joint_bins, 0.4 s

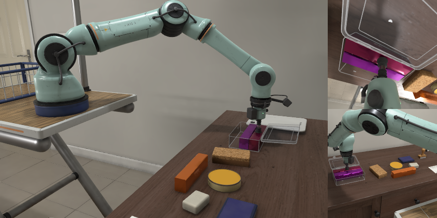R joints -52 72 -32 66 40 53 152, 838 279 40, -1 0 -100, 67 -74 -1, 40. Camera 996 -682 395, -47 84 -27, 88 48 -3

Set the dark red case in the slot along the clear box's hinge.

125 114 125 144 128 123 121 255
